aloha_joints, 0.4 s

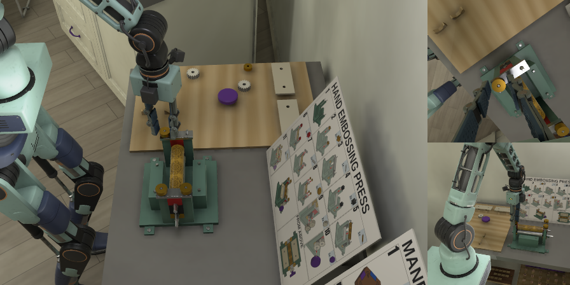R joints 33 22 16 114 -8 45 -83, 440 -144 154, 1 0 -100, 94 -33 1, 36. Torso joints 419. Base. Camera 575 -966 1046, -1 65 -76, 100 -2 -3
[0.569, 0.378, 0.275, 1.991, -0.146, 0.784, -1.443, 0.26, 0.419, 0.000, 0.000, 0.000]

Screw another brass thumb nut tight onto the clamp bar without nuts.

[0.725, 0.401, 0.461, 1.990, -0.244, 0.798, -2.228, 0.10, 0.419, 0.000, 0.000, 0.000]
